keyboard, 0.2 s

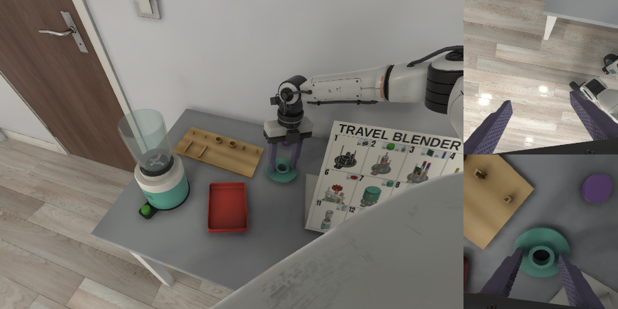R 164 571 445, 3 98 -17, 98 0 19, 61. L -426 394 24, 0 100 0, 100 0 -1, 100. Base. Head -30 49. Camera 1359, 0 75 66, 100 0 0

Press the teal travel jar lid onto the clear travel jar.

R> x40
